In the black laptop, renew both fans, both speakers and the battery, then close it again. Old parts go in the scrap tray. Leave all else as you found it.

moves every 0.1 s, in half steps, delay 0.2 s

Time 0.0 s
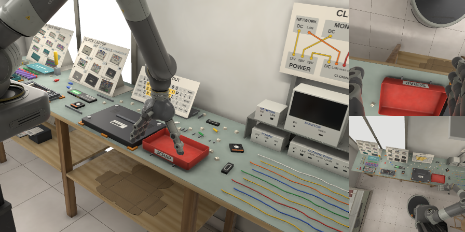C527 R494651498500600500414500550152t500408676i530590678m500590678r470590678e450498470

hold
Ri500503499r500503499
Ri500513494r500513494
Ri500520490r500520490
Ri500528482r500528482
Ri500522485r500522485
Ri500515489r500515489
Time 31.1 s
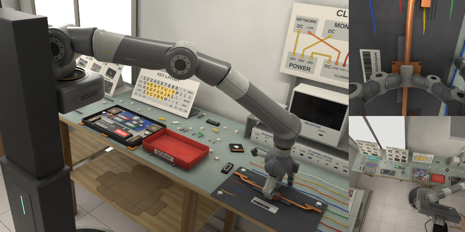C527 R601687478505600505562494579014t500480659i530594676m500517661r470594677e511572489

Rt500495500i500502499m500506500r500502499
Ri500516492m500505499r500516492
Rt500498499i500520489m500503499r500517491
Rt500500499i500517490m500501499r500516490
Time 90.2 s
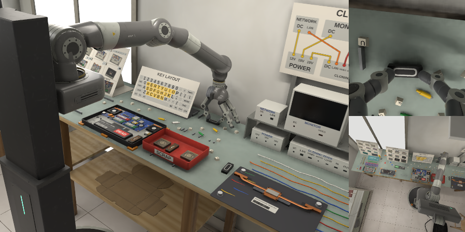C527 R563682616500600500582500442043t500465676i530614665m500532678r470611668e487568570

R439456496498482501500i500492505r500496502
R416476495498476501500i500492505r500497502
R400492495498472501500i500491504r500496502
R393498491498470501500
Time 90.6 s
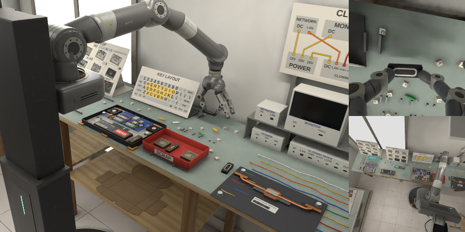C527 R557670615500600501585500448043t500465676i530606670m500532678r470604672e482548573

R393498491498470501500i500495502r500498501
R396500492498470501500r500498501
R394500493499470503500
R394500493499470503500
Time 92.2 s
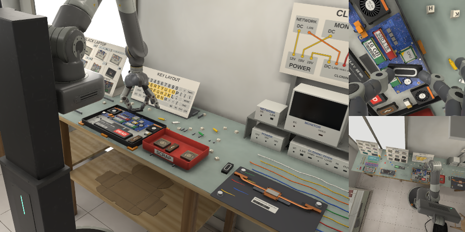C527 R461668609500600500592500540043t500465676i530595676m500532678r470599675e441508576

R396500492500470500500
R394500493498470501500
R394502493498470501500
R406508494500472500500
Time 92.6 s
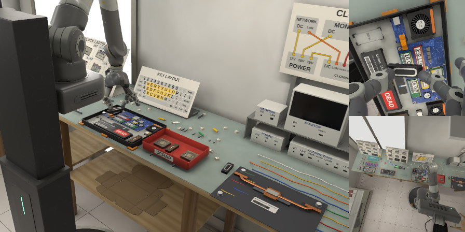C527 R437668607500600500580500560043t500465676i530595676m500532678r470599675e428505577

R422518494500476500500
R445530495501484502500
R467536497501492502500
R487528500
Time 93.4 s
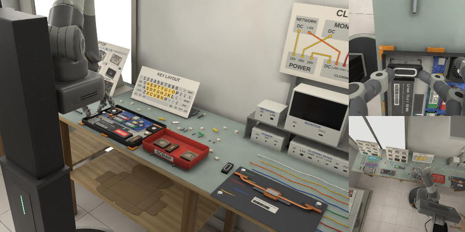C527 R412676606500600500562500578043t500465676i530595676m500532678r470599675e412511583

R504516495511498508500
R507528496521498514500
R508520498516502509500
R502510499
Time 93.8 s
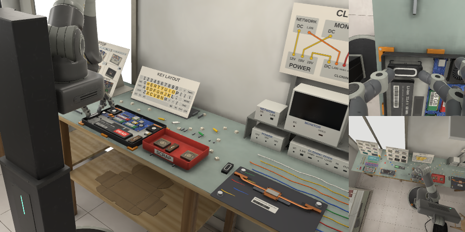C527 R412678606497600503562499579043t500465676i530595676m500532678r470599675e416512584

R495506498
R496504497
R501502497497500504500
R502504499494498506500
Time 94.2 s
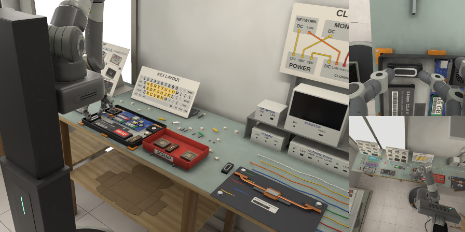C527 R412681606494599510562496578043t500466676i530595676m500532678r470599675e424514585

R504502500
R505502497497500499500
R500504500494500492500
R497506504487500484500
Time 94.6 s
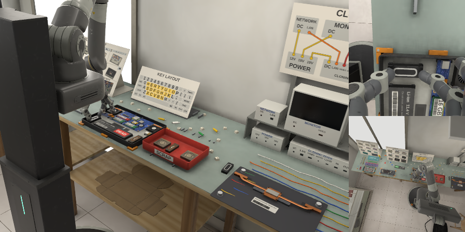C527 R412681605491599507562500579043t500466676i530595676m500533679r470599675e427515585

R497504504488502486500
R498504501m500448473r500499500
R501504502t500530489i500502499m500455479r500503498
R501504502497498499500t500515496i500510495m500476492r500514492
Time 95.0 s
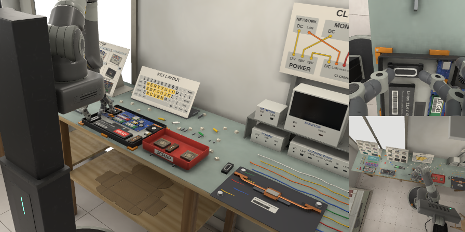C527 R412682606499600501562500578043t500466676i530596675m500533679r470599675e413515586

Rt500499500i500517491m500498499r500521486
Rt500495500i500524485m500504499r500520486
Rt500494500i500517488m500505499r500515488
Rt500494500i500513489m500506500
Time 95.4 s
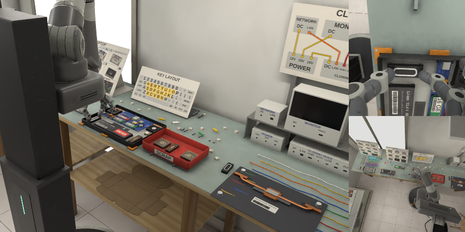C527 R412682606500600501562499579044t500466676i530604671m500533678r470610668e411516586

Ri500507494m500503500
Rt500496500i500504497r500501499
hold
Rm500499500
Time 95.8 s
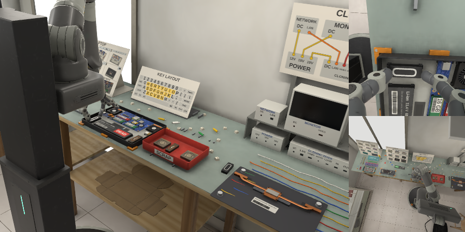C527 R412682606500600500562500579053t500461676i530623658m500537678r470624657e412516586

Rt500499500
Rt500500501
Rt500501501
R500488500
R502474499t500502500
R510470493
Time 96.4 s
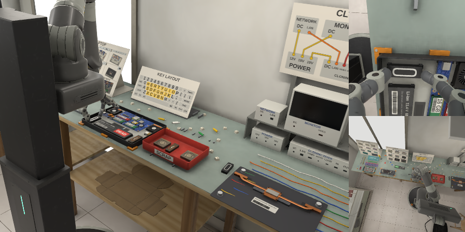C527 R412682606500600500562500579055t500459676i530625657m500537678r470624657e412516586

R523472483m500501500
R543484466
R564494450
R579498440
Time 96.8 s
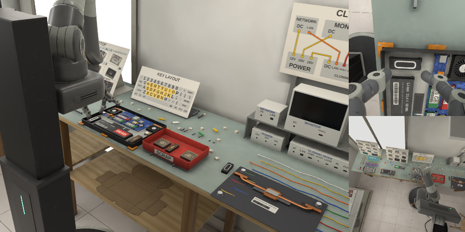C527 R414676604500600500562500579053t500460676i530625657m500537678r470624657e413511583

R585500434
R588502431
R588500431
R586500432
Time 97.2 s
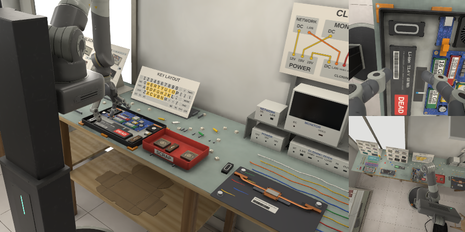C527 R428675593500600500562500579054t500460676i530625657m500537678r470624657e429508580

R586500432
R587500433
R585500434
R572502444
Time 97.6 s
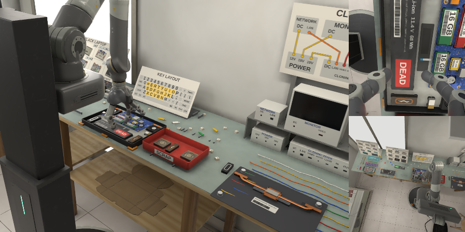C527 R450676576500600500562500579054t500460676i530625657m500537678r470624657e449508573

R554504457
R532516476
R514530488
R504530495
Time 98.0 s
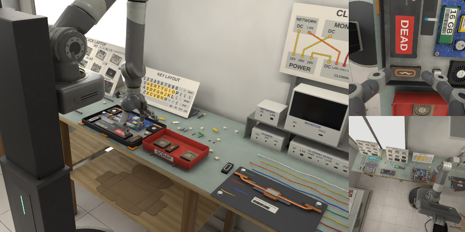C527 R466676564500600500562500579054t500460676i530625657m500537678r470624657e464508563

R500522500
R500510500
hold
hold
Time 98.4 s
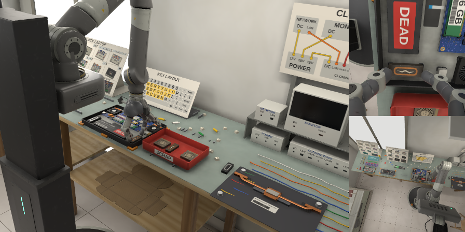C527 R468682562500600500562500579054t500460676i530625657m500537678r470624657e468514566

Rt500502500m500499500
Rt500505500m500496500
hold
Rt500505500m500496500
R500502500t500505500m500496500
Rt500505500m500496500
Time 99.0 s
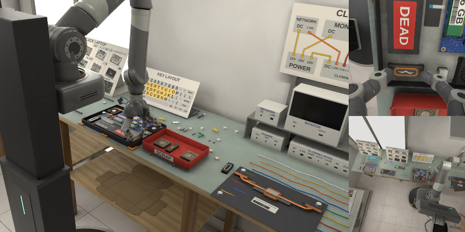C527 R468682562500600500562500579048t500464676i530625657m500535678r470624657e468514566

Rt500505500m500501500
Rt500502500m500497500
Rt500515495i500496503m500477493r500496504
Rt500528489i500493506m500458483r500493506
Rt500535485i500493506m500448475r500493506
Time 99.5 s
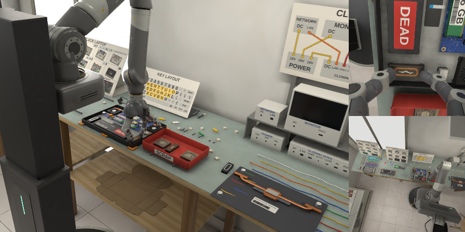C527 R468682562500600500562500579044t500467676i530625657m500535678r470624657e468514566

R500494500i500492506r500492506
R501480502i500492506r500492506
R504458500i500492506r500492506
R509440495i500492505r500492505
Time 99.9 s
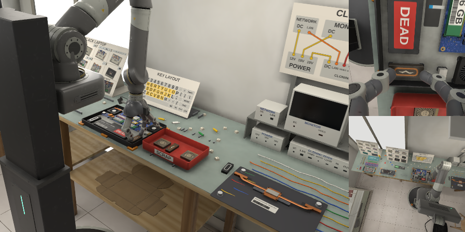C527 R468681562500600500562500579044t500467676i530616664m500534678r470616664e467514566

R527444488i500492505r500492505
R548460479i500492505r500493504
R569478472i500492505r500492504
R586492466
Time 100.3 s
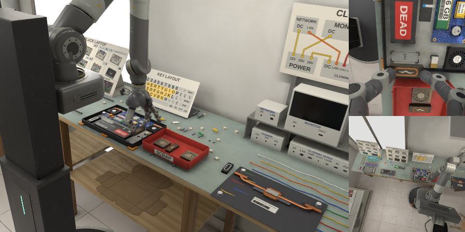C527 R471670561500600500562500579043t500467676i530607670m500534678r470607670e465503556

R590498461i500497502r500494503
R592500460i500499500r500494503
R593500462
R593500462e548516429
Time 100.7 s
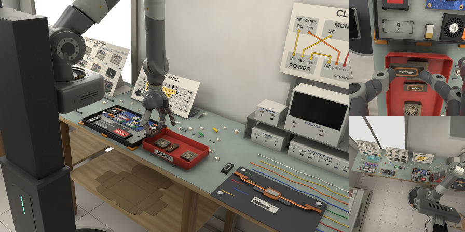C527 R491668552500600500562500579043t500467676i530600675m500534678r470599675e475501541

R588500465i500498501
R574500469
R554500478
R533500485
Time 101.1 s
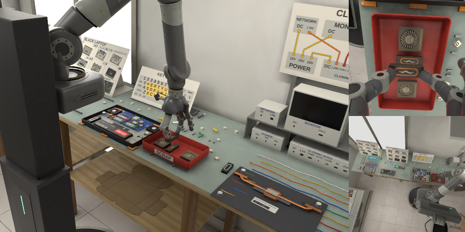C527 R511668544499600500562500579043t500467676i530598675m500534678r470595676e485504526

R516500492
hold
hold
hold
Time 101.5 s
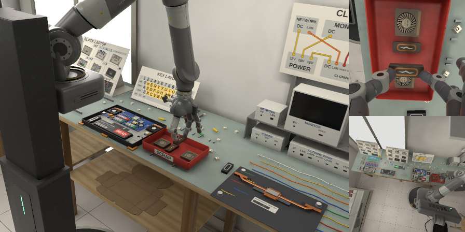C527 R517668541500600500562500579043t500467676i530597676m500534678r470595676e489506520

hold
R501518502
R499538503
R498550501
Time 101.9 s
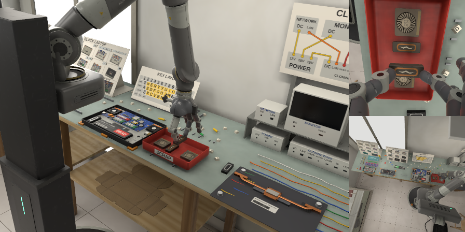C527 R518668541500600500562500579043t500467676i530597676m500534678r470595676e489506520

R500552500
R500542500
R500526500m500449475
R499512498t500526490i500507496m500460483r500507496
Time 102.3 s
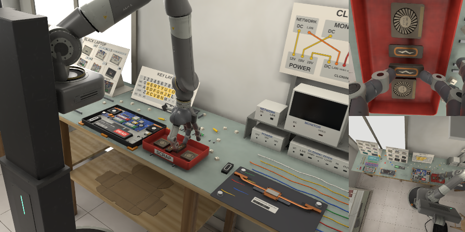C527 R517679542499600500562500579043t500467676i530597676m500534678r470595676e494514524

Rt500508497i500519488m500483495r500517491
Rt500495500i500520487m500501500r500521487
Rt500493500i500516489m500503500r500519487
Rt500492500i500513490m500504500r500514489
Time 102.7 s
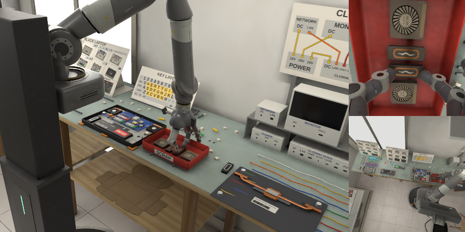C527 R517681541500600500562500579044t500467676i530608669m500534678r470606671e495517526

Rt500495500r500510492
Rt500498500
hold
hold
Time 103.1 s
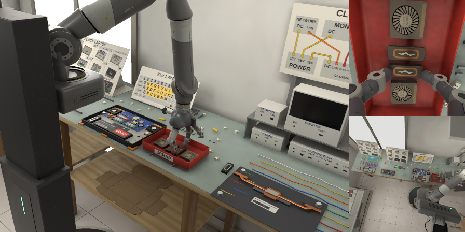C527 R517681541500600500562500579054t500460676i530624658m500537678r470623658e495517526

R500484500
R500468500
R504452498
R509446495
R527458488500498500500
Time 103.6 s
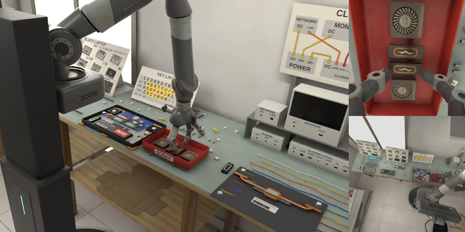C527 R518679542500600500562500579054t500460676i530624657m500537678r470624657e494514525

R547480477
R571494467501498502500
R588500457501496502500
R596500455500496500500
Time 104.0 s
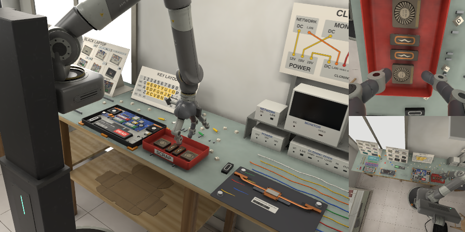C527 R523669539501600500561500579054t500460676i530624657m500538678r470624657e491509517

R596500455500496500500
R596500455500496500500
R595500454499496498500
R587504458
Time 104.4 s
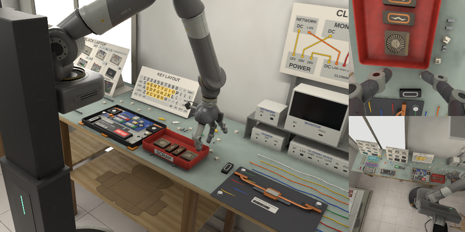C527 R544669529499600500558500581054t500460676i530624657m500538678r470624657e497516506

R572508466501498497500
R550512475
R529512487
R513506495
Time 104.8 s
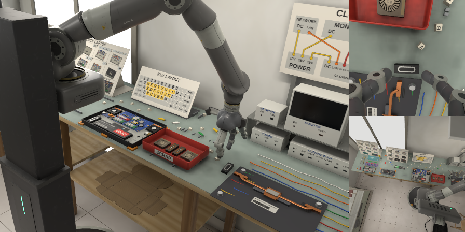C527 R563670520500600500557500583054t500460676i530624657m500538678r470624657e502526499

hold
hold
R500500500500498500500
hold
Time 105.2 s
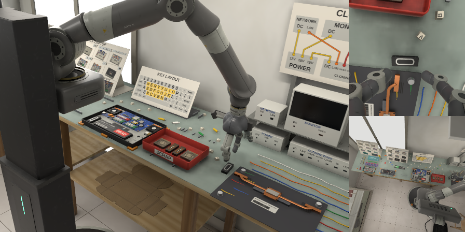C527 R567671518500600500556500583054t500460676i530624657m500538678r470624657e504529498

hold
R498516501e504512495
R496536500500498500500e509524495
R498550501e512534498
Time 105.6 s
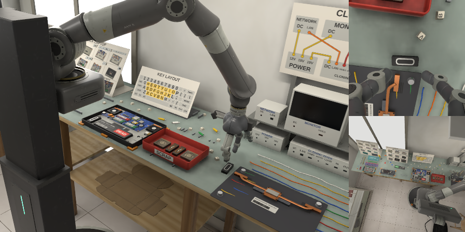C527 R567672518500600500556500583054t500460676i530624657m500538678r470624657e504529497

R501552502500498500500
R498540501
R498524501
R498510501
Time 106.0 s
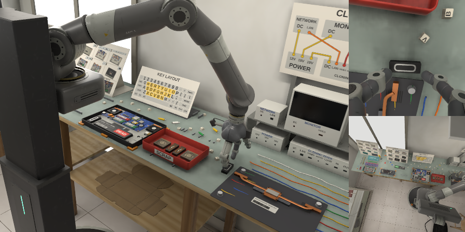C527 R567681518499600500555500584054t500460676i530624657m500538678r470624657e507537497

R500502500
hold
hold
Rt500505500m500495500
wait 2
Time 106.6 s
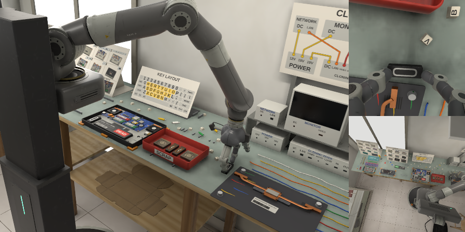C527 R567685518500600500554500584054t500460676i530624657m500538678r470624657e508539498

R500502500t500505500m500495500
Rt500505500
Rt500505500m500495500
Rt500500499m500495500
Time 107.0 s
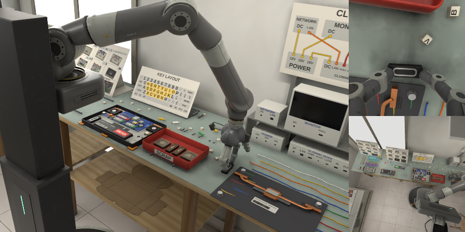C527 R567684518500600500554500584045t500465676i530624657m500533678r470624657e508539498

Rt500506498i500499501m500491498r500499501
Rt500520494i500496503m500471490r500494505
Rt500533488i500493506m500454479r500493506
R499496498t500537485i500493506m500449474r500492506
R499480498i500492506r500492506
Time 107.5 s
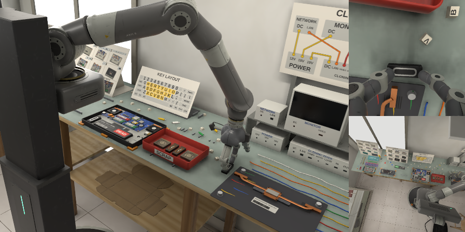C527 R567684518500600500554500584044t500465676i530622659m500532678r470621660e508539497

R496456502i500492506r500492506
R489434506i500492506r500492505
R473432512i500492505r500492505
R450446522500502500500i500492505r500492505
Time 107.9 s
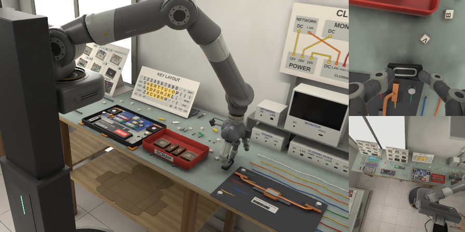C527 R566678518500600500554500584043t500465676i530613667m500532678r470612667e506535497

R428468531i500495503r500492505
R411488541i500494503r500492505
R402498546499502503500
R401500544499504503500
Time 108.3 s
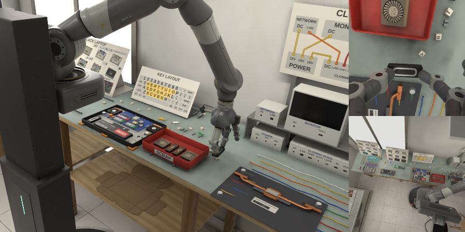C527 R553668524501600500555499583043t500465676i530605672m500532678r470602673e500520499

R401500544i500495502
R401500544501502502500
R401500544i500495502
R399500545499502503500
